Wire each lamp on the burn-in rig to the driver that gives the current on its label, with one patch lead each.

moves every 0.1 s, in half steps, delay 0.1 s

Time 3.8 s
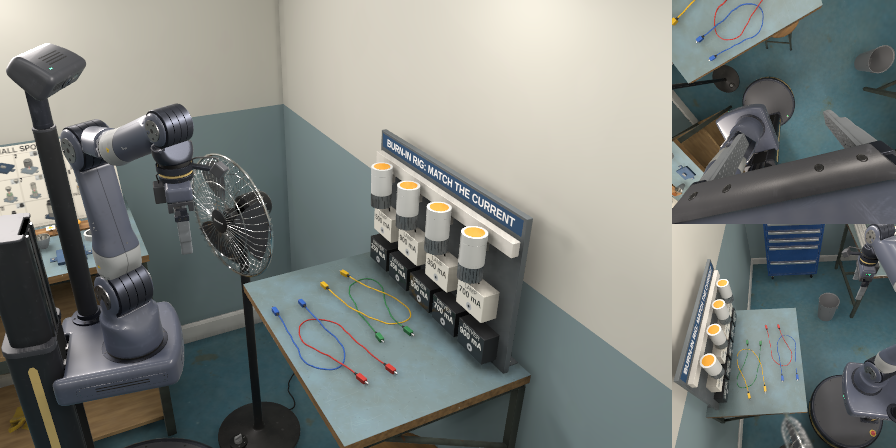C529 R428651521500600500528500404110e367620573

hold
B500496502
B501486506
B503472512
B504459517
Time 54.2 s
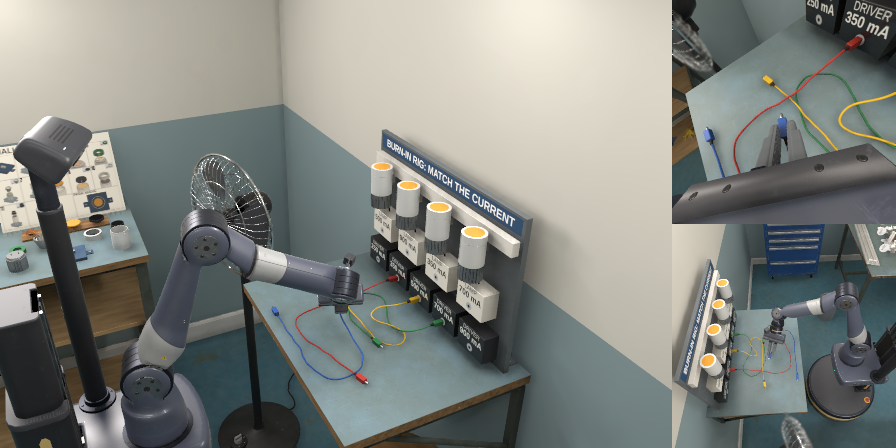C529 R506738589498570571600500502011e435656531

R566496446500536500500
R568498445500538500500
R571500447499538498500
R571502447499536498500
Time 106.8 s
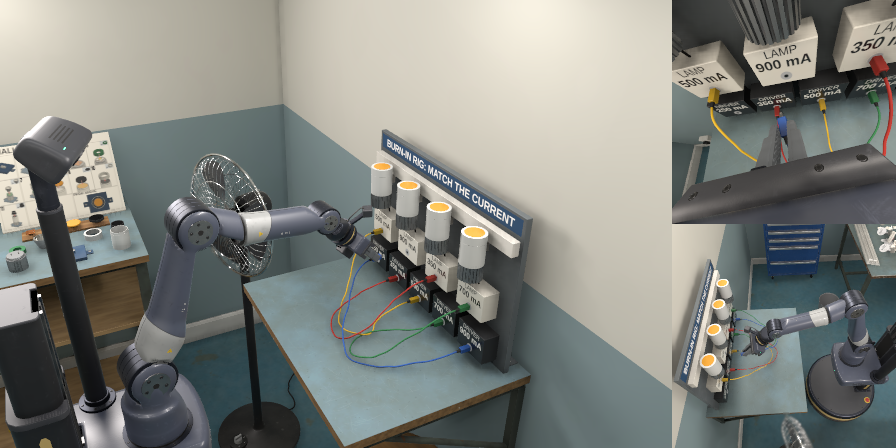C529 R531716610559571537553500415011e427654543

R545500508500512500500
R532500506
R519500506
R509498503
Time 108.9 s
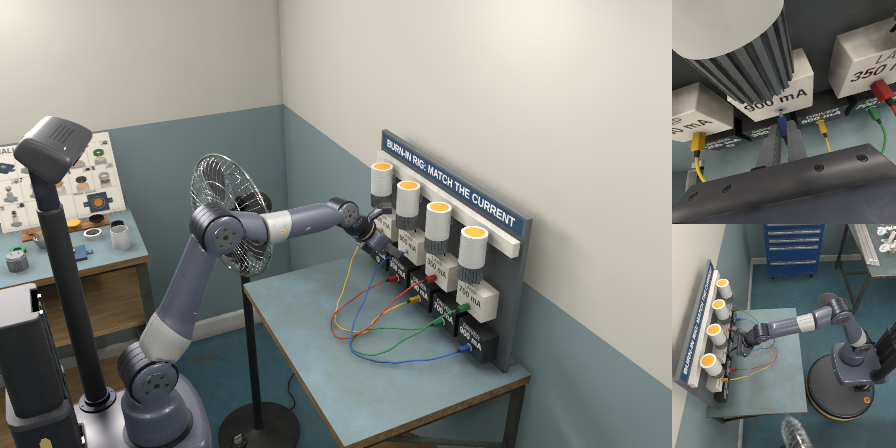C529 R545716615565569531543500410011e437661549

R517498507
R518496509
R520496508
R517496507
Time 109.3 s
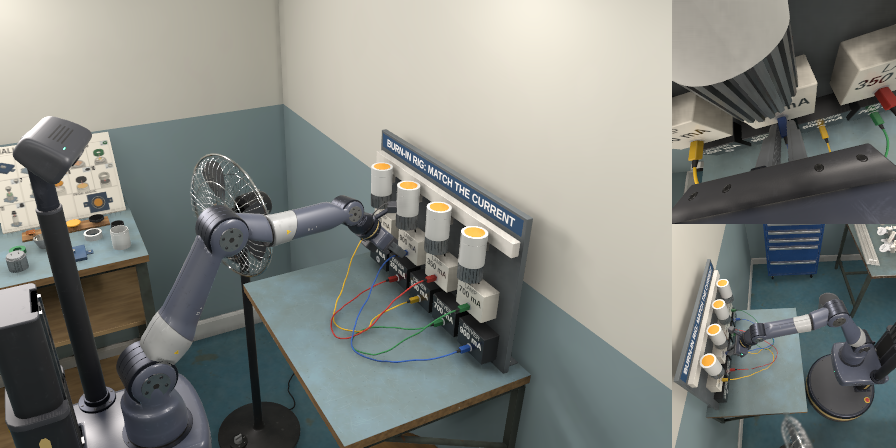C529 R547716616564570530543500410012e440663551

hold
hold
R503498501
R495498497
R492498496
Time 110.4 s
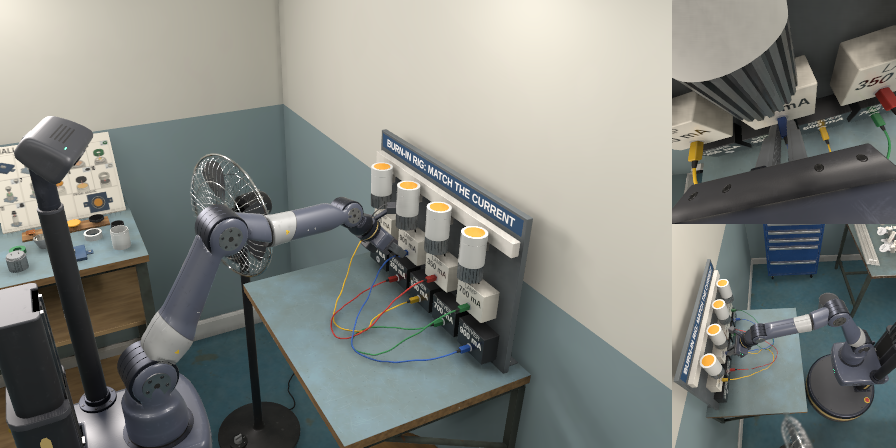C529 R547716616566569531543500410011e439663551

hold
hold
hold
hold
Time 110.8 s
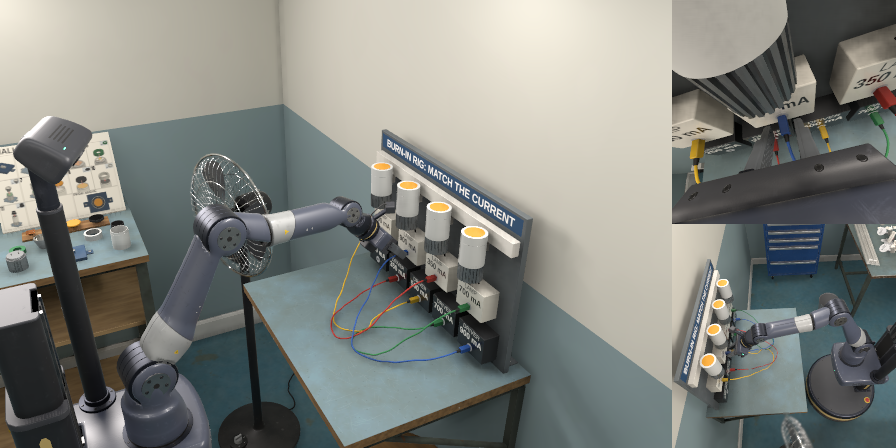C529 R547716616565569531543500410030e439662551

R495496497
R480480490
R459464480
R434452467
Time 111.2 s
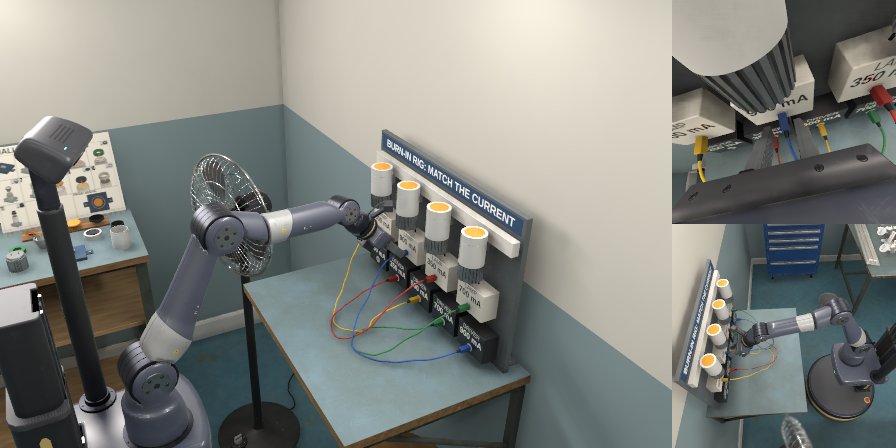C529 R544714615565569531543500410030e437661550

R419446460500500500514
R412446458
R409452457499500503500
R414460457
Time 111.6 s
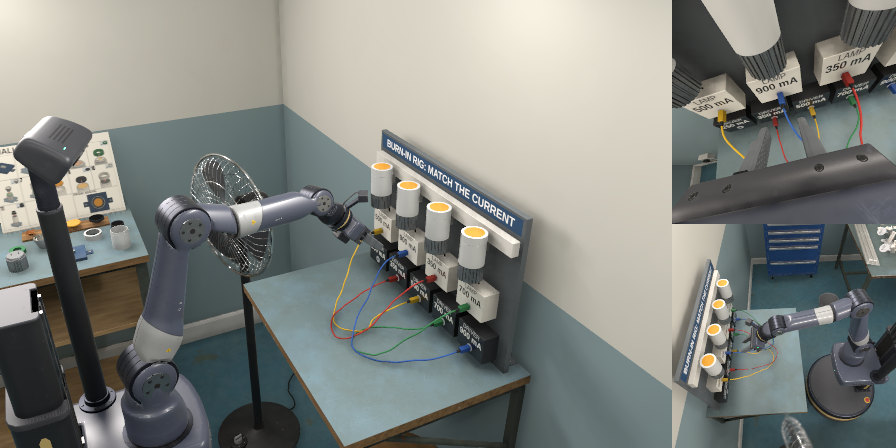C529 R527703606566569531543500410044e422652540

R416464458499500503500
R432472468
R449480475
R469488483499500503500
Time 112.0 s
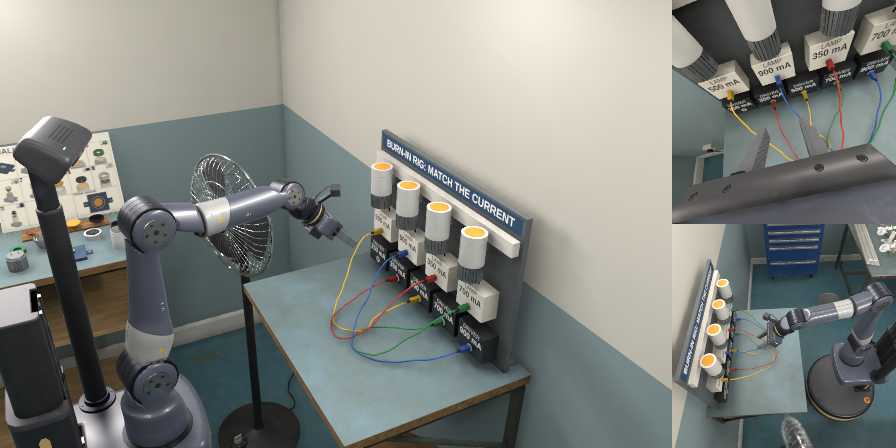C529 R510696599565570531543500410044e406647530

R482492489
R490496495
R494496496
R497498497
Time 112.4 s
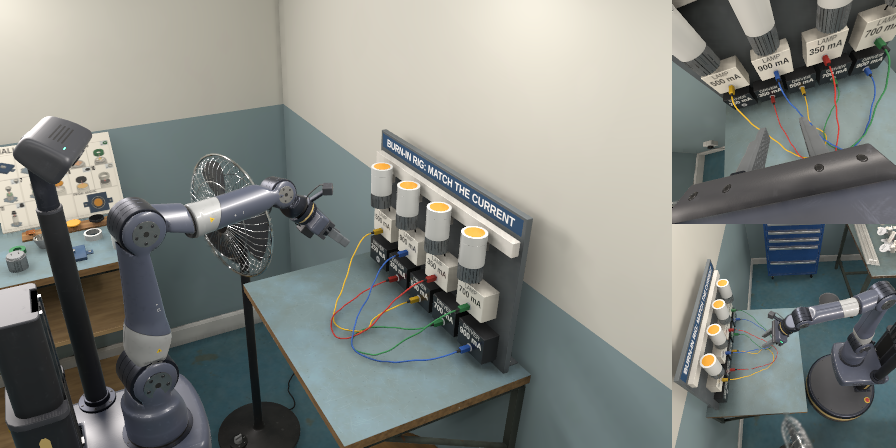C529 R506694597564570530543500410044e402646527

hold
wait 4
R502500499
hold
hold
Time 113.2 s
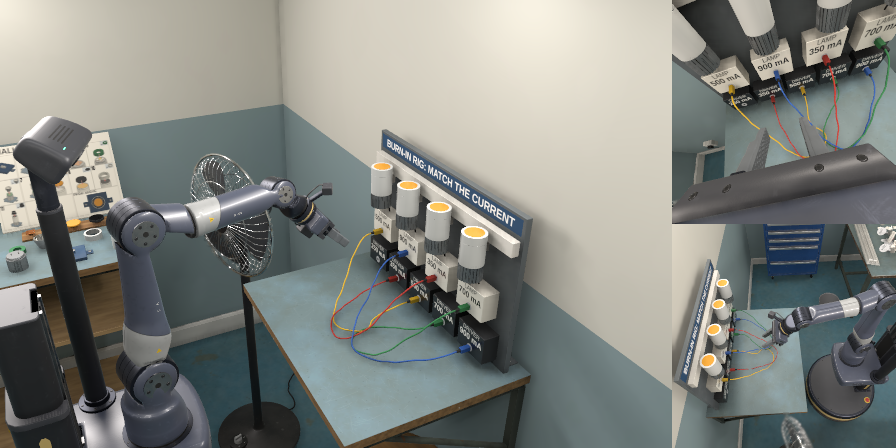C529 R506694597564571530543500410044e402646527

hold
hold
hold
hold
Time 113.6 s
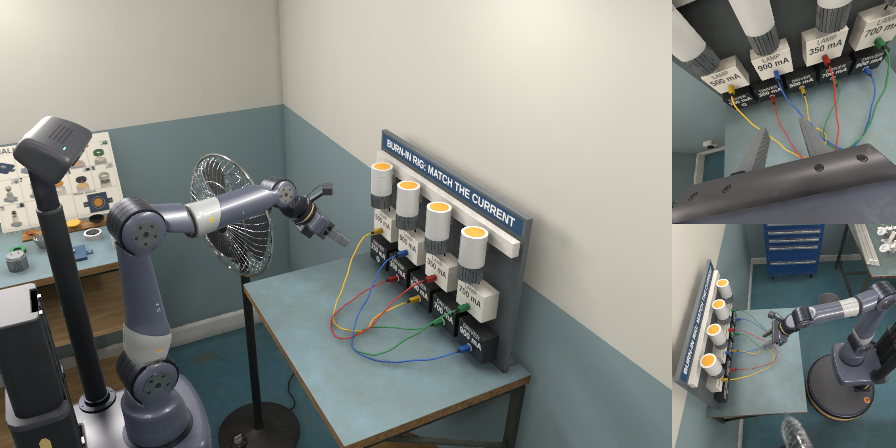C529 R506694597564571530543500410044e402646527

hold
hold
hold
hold
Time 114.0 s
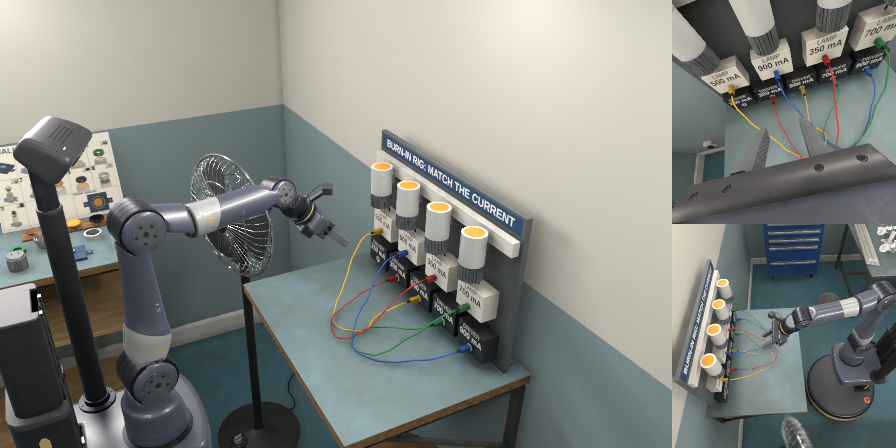C529 R506694597564571530543500410044e402646527

done
